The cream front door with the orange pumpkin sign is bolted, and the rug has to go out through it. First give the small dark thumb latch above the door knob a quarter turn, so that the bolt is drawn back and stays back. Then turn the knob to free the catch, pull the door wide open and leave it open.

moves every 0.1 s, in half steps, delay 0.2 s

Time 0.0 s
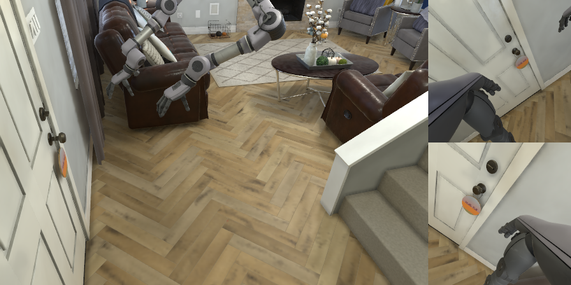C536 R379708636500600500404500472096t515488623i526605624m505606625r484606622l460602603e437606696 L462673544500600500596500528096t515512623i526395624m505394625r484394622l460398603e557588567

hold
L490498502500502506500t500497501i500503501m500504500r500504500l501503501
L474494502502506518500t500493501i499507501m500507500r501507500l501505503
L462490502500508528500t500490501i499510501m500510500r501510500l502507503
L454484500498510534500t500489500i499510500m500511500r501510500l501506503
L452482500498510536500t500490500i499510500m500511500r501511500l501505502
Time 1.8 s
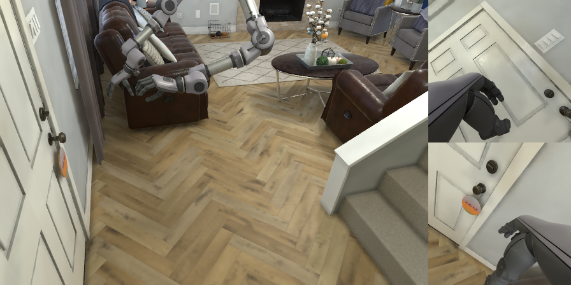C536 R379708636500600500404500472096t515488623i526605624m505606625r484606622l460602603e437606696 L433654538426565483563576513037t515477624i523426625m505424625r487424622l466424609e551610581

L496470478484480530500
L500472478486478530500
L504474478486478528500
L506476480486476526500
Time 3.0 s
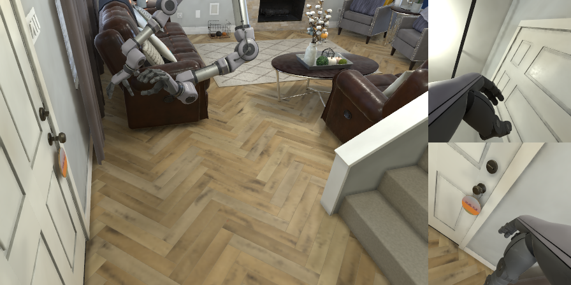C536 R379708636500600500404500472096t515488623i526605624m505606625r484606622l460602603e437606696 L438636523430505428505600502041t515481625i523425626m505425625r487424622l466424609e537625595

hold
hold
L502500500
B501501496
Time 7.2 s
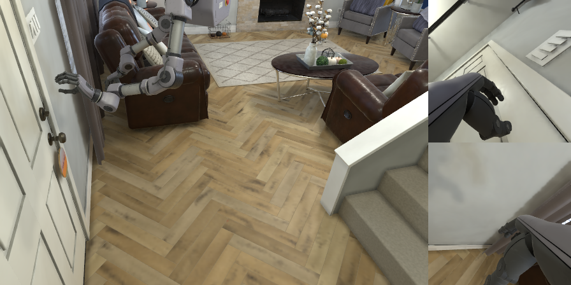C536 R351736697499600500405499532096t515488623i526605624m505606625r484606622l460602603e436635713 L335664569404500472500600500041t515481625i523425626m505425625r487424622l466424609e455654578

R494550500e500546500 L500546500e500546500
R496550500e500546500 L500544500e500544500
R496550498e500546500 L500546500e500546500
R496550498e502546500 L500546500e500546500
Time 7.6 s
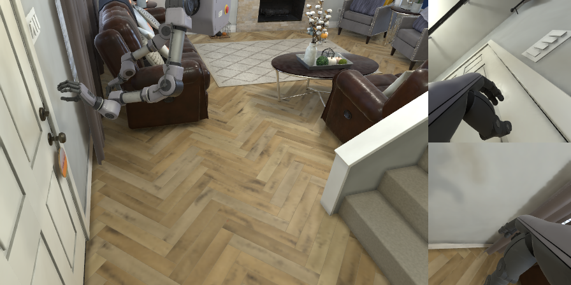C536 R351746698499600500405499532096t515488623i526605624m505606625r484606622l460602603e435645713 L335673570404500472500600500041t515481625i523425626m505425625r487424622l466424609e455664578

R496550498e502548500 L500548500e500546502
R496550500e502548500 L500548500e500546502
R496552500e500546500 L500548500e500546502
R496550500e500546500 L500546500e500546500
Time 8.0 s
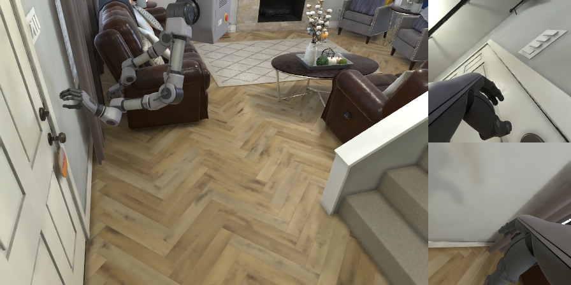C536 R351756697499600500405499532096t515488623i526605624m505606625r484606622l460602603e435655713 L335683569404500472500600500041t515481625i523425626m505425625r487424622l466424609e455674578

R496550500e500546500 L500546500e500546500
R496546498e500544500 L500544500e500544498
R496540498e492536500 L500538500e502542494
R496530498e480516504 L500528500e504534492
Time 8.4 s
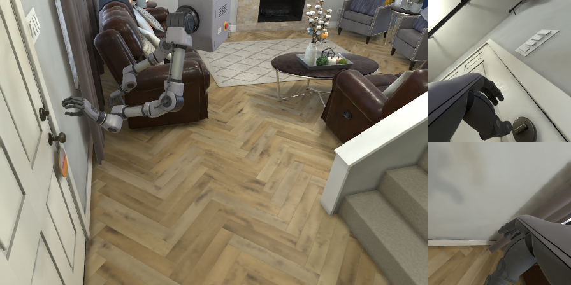C536 R351766698499600500405499532096t515488623i526605624m505606625r484606622l460602603e435665713 L335693570404500472500600500041t515481625i523425626m505425625r487424622l466424609e455684578

R498520500e486506504 L500518500e502520496
Re496504502
hold
hold
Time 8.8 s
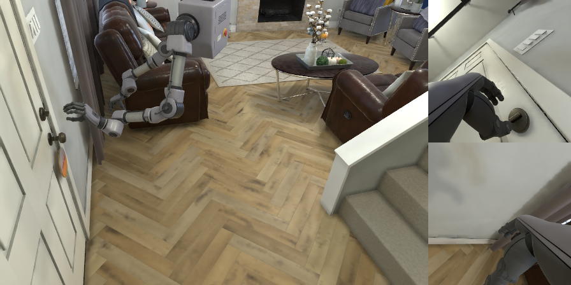C536 R350772697500600500405500532096t515488623i526605624m505606625r484606622l460602603e433670713 L335699570404500472500600500041t515481625i523425626m505425625r487424622l466424609e456691577

hold
L482496494t500498500i500501500m500501500r500501500l500501500
L464492486t500495500i500505500m500505500r500505500l501505500
L446486480t500494500
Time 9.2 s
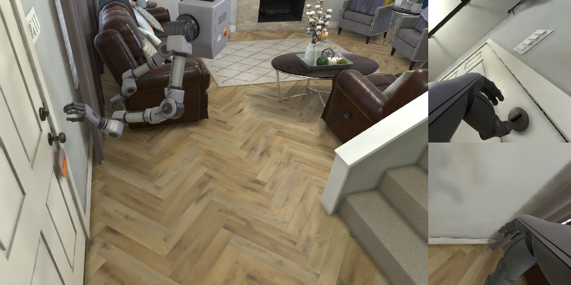C536 R351772697500600500405500532096t515488623i526605624m505606625r484606622l460602603e433670713 L335700569404500472500600500041t515481625i523425626m505425625r487424622l466424609e456691577

L440488480t500495500i499505500m500505500r500505500l501505500
L440492482t500495500i499505500m500505500r500505500l501505500
L448498486t500495500i499506500m500505500r500505500l501505500
L460500488t500495500i499506500m500505500r500505500l501505500
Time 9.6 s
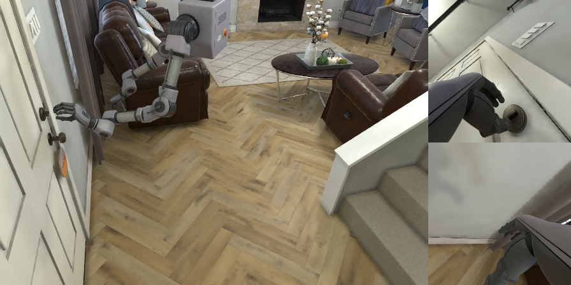C536 R351773697500600500405500532096t515488623i526605624m505606625r484606622l460602603e433670713 L324697566404499472499600500030t515475625i522430626m505430625r487430622l467429609e446691578

L472500492t500495500i499506500m500505500r500505500l501505500
L486500496t500495500i499506500m500505500r500505500l501505500
Lt500495500i499506500m500505500r500505500l501505500
L500502500t500495500i499506500m500505500r500505500l501505500
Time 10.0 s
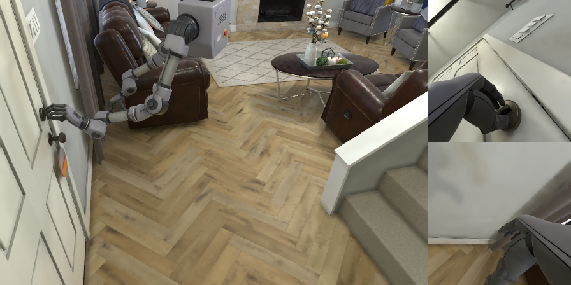C536 R351773697500600500405500532096t515488623i526605624m505606625r484606622l460602603e433670713 L317697563404500472500600500018t515470625i522437626m505436625r488435622l468435609e437690582

Lt500495500i499506500m500505500r500505500l501505500
Lt499495500i500502499m500505500r500505500l501505500
Lt500492497i499507497m500502499r501506500l501506500
Lt503475489i499516493m500506496r501506500l501505500
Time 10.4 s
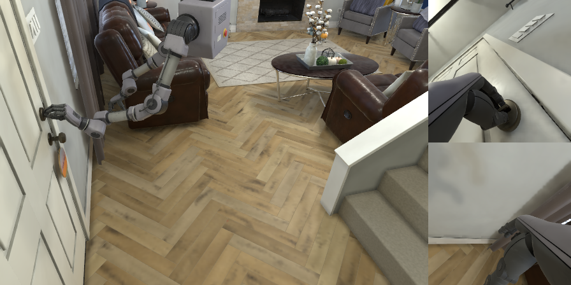C536 R351773697500600500405500532096t515488623i526605624m505606625r484606622l460602603e433670713 L316697563404500472500600500007t515464625i521442627m505442626r488442622l470442609e436690583

L500502500502500500500t506462478i498524489m500511494
Lt506459475i498527487m500513493
L502500500504500500500l500501500
L500498500518500504500t507461476r500501500
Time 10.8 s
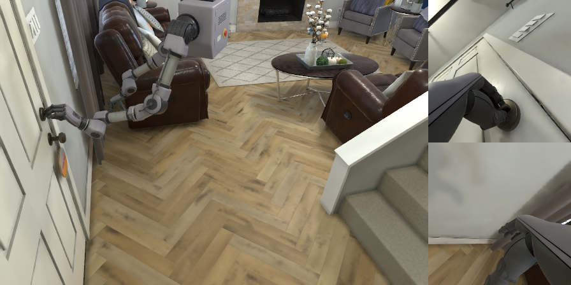C536 R351773697500600500405500532096t515488623i526605624m505606625r484606622l460602603e433670713 L316697563404500472500600501004t515461624i521442626m505442625r489448622l471447609e436690583

L500498498536500510500m500514493
L500500498558500518500
L500500498576500522500
L500500498584500524500
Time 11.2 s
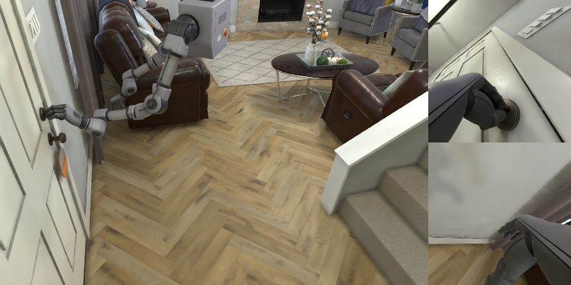C536 R351773698500600500405500532096t515488623i526605624m505606625r484606622l460602603e433670713 L316697564404500472495598519004t513461624i521444626m505441625r489449622l471448609e436690584

L500500498588500524500
L500500496590500526500
L500502496592500526500
L500502496592500524500t510460476
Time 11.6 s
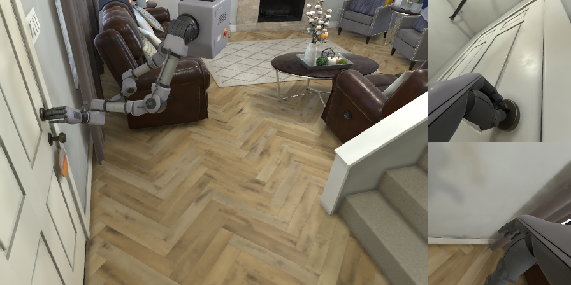C536 R351773698500600500405500532096t515488623i526605624m505606625r484606622l460602603e433670713 L316697564404499472481573566004t513461623i521444626m505441625r489450622l471448609e434691587

L500502498588500522500
L502504498576500520500
L502504498562500518500
L502504498536502510500
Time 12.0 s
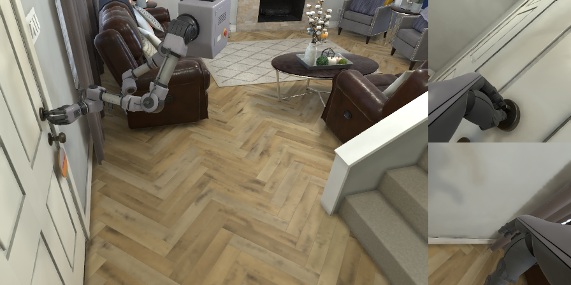C536 R351773697500600500405500532096t515488623i526605624m505606625r484606622l460602603e433670713 L316697563404500472472506596004t513461624i521444626m505441625r489450622l471448609e432688583

hold
hold
L502504500500500498500
hold
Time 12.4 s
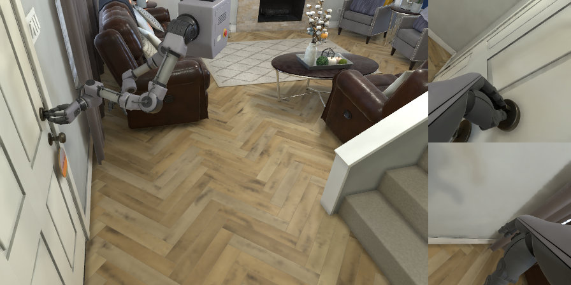C536 R351773697500600500405500532096t515488623i526605624m505606625r484606622l460602603e433670713 L316697563404500472473482595004t513461624i521444626m505441625r489450622l471448609e431685578

Lt511460476m500516492
Lt508469484i498520491m500512494
L502504498494500498500t503489496i499507497m500504498
L502504498488500496500t499500500i500499500m500499500
L502504500482500494500t499500500r500499500l500499500
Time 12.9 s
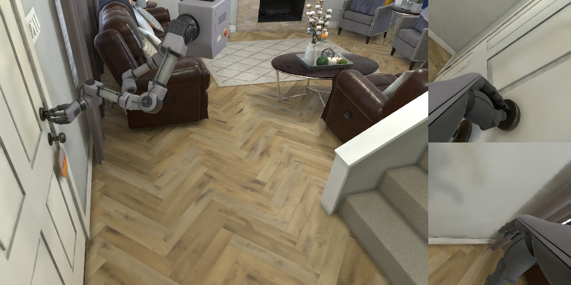C536 R351773697500600500405500532096t515488623i526605624m505606625r484606622l460602603e433670713 L316697563404500472472483595004t514461624i521444626m505441625r489450622l471448609e431685578

L502504500480500494500t500500499i500499500m500499500r500498500l500498500
L512504502486500496500t500500499m500499500
L526504506t500502499i500498499m500497500r500496500l499496500
L542508512t501507500i501494499m500494500r499492500l499495500
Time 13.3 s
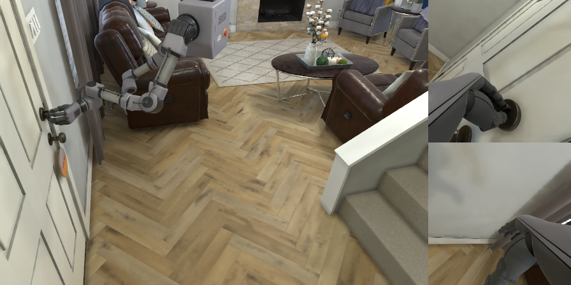C536 R351773697500600500405500532096t515488623i526605624m505606625r484606622l460602603e433670713 L316697563404500472472495596009t513464624i521441626m505439625r489448622l471447609e431686580

L550516514496500500500t501511501i501490500m500491500r499489500l498491500
L554530516488500498500t501511501i501489500m500490500r499486500l497487500
L554544516480500494500t501511501i501490500m500489500r499485500l497484500
L548560514472500492500t501510500i501490500m500489500r499486500l497487500
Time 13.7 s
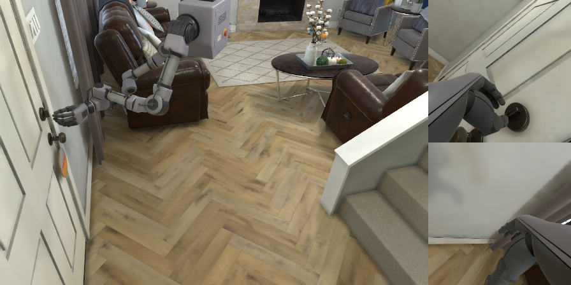C536 R351773697500600500405500532096t515488623i526605624m505606625r484606622l460602603e433670713 L325700566404500472472498596024t514472624i522434625m505432625r488439622l469439609e438688578

L538572510466500490500t501511500i501490500m500489500r499488500l497488500
L526580508466500490500t500511500i501489500m500489500r499488500l498489500
L514584506468500492500t500512500i501489500m500489500r499488500l497488500
L504576504474500494500t500512500i501489500m500489500r499488500
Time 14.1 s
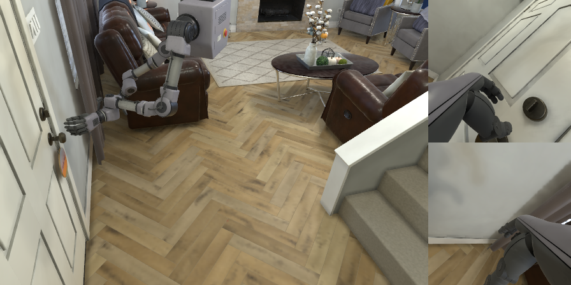C536 R351773697500600500405500532096t515488623i526605624m505606625r484606622l460602603e433670713 L334713568404501472473520594050t515485624i523421625m505418626r486422622l465422610e447694585

L498568500478500494500t500510500i501491500m500491500r499491500l499494499
L494552498484500494500m500496500l499495498
L494538498488500496500
L496522500m500502500
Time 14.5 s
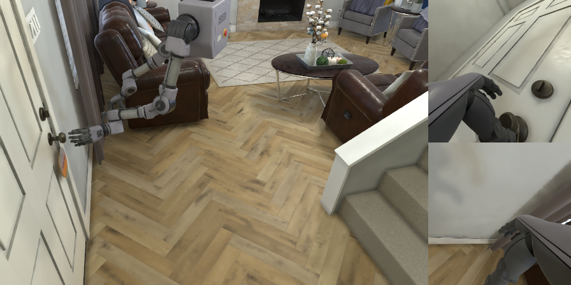C536 R351773698500600500405500532096t515488623i526605624m505606625r484606622l460602603e433670713 L335728569404500472474538589077t515498625i525408625m505405626r485408622l463411609e444697597

hold
hold
L500500498
L500500498
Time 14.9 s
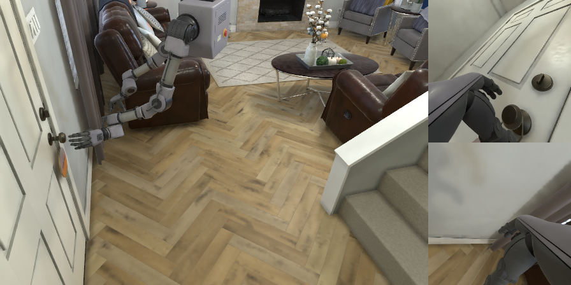C536 R351773697500600500405500532096t515488623i526605624m505606625r484606622l460602603e433670713 L335732569404500473475542587078t515500625i525407625m505407626r485407622l463410609e438697601

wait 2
L484500496t500497500i500504500m500503500r500503500l501503501
L470498490498500498500t500496500i500505500m500505500r500504500l501505501
L458496488t500496500i500505500r500504500
L460498488t500496500i500505500m500505500r500504500l500502499
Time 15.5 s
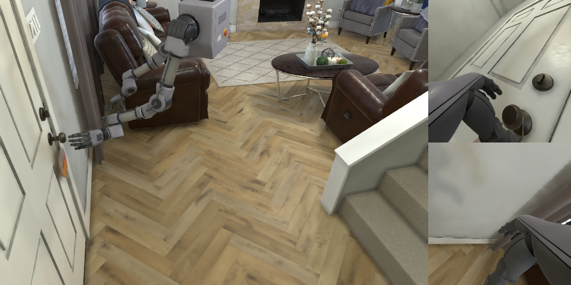C536 R351773697500600500405500532096t515488623i526605624m505606625r484606622l460602603e433670713 L334732568404500472475542587077t515500625i525408625m505407626r485407622l463411609e437696602

L466500492t500496500i500505500m500505500r500504500
L476502494t500496500i500505500m500505500r500504500
L486502496t500496500i500505500m500505500r500505500l500502499
Lt500496500i500505500m500505500r500505500l501505500
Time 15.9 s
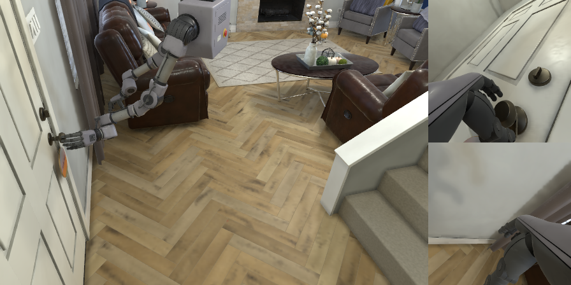C536 R351773697500600500405500532096t515488623i526605624m505606625r484606622l460602603e433670713 L326732566404500473475543587065t515495625i524415625m505414626r486413622l464417610e427693604

Lt500496500i500505500m500505500r500505500l501506500
Lt500496500i500505500m500506500r500505500l501506500
Lt500496500i500505500m500506500r500505500l501506500
Lt500496500i500501500m500506500r500505500l501506500
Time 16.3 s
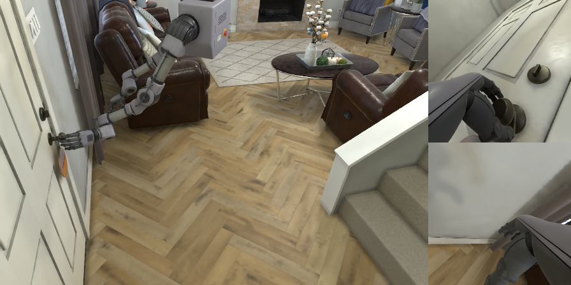C536 R351773697500600500405500532096t515488623i526605624m505606625r484606622l460602603e433670713 L324732566404500472475543587055t515490625i523421625m505420626r486419622l465421609e423691605

Lt500495500i500499500m500500499r500505500l501506500
Lt500495500r500506500l501505500
Lt501484498i499509499m500506498r500506500l500501500
Lt502469492i498519496m500513497
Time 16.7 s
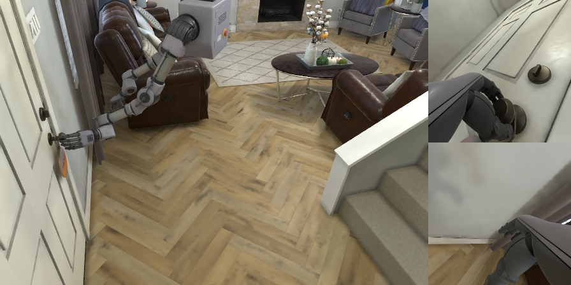C536 R351773697500600500405500532096t515488623i526605624m505606625r484606622l460602603e433670713 L324732565404500472475543587048t515486625i523423625m505424626r487424622l467427609e423691605

Lt504457484i498527493m500517495
L500500500504498502500i498525493
L502500498520498506500t505456483i498527492m500519495r500502500l500502500
L502500498540500512500
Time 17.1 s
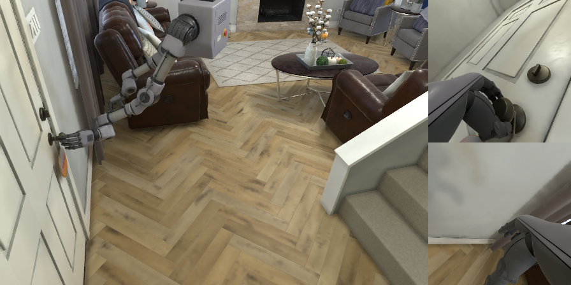C536 R351773697500600500405500532096t515488623i526605624m505606625r484606622l460602603e433670713 L324732566404500472475543587043t515482624i523424625m505424625r487430622l467430609e423691606

L502500496560500518500
L502502496576500522500
L502502498586502524500
L502502498588502526500t509457483i498526493
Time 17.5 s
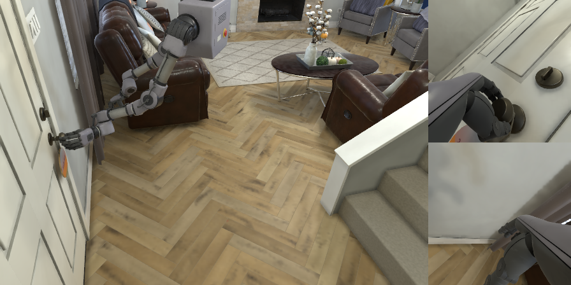C536 R351773698500600500405500532096t515488623i526605624m505606625r484606622l460602603e433670713 L324732566404500471472516595042t512482624i523424625m505424626r487432622l467431609e429693601

L502504500578502522500
L502504502564502518500t512456483
L510504504540502510500
L518504506518502504500
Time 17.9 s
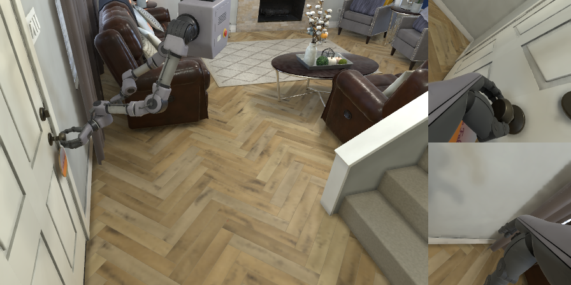C536 R351773697500600500405500532096t515488623i526605624m505606625r484606622l460602603e433670713 L324731565404500472475457587042t510482624i523425625m505424626r487432622l467431609e435692587

L532504508506504502500
L546504510502506500500t513456483
L558504512500508500500
L568504512496510500500
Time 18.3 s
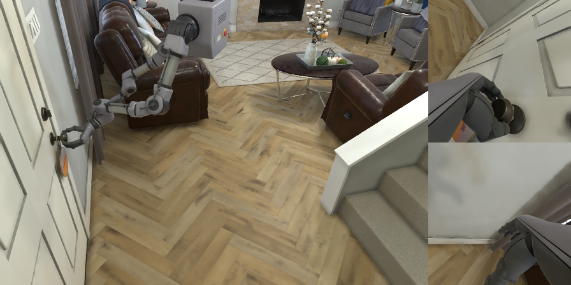C536 R350772697500600500405500532096t515488623i526605624m505606625r484606622l460602603e433670713 L327731566404500474478443579043t511482624i523425625m505424626r487432622l467431609e439690581

L576504512486510498500
L584504512476510496500
L592504510470512494500
L600502508468514494500t512456482
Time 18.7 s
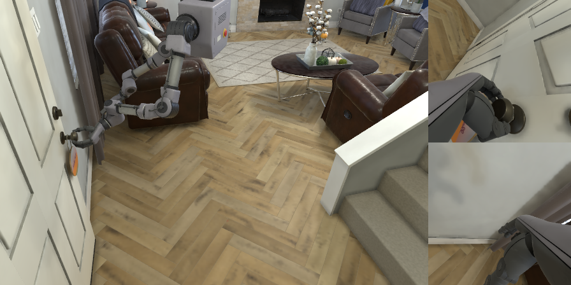C536 R350773697500600500405500532096t515488623i526605624m505606625r484606622l460602603e433670713 L337731568402500479482446582043t512482624i523425625m505424626r487432622l467431609e452691576

L604502506466514496500
L604502504466512498500
L602502500466512498500
L600500498466514500500
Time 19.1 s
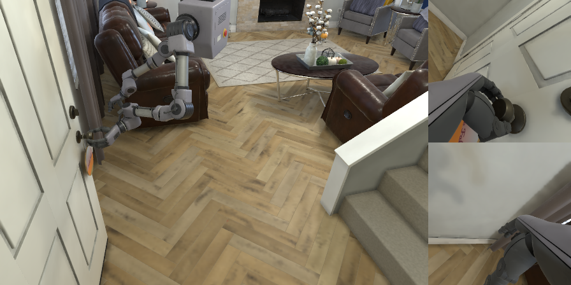C536 R351773697500600500405500532096t515488623i526605624m505606625r484606622l460602603e433670713 L358732570401501489489470595043t514482624i523424625m505424626r487432622l467431609e469690574

L598500496464514500500
L598500494464512500500
L594500492468512502500
L586500490472512502500
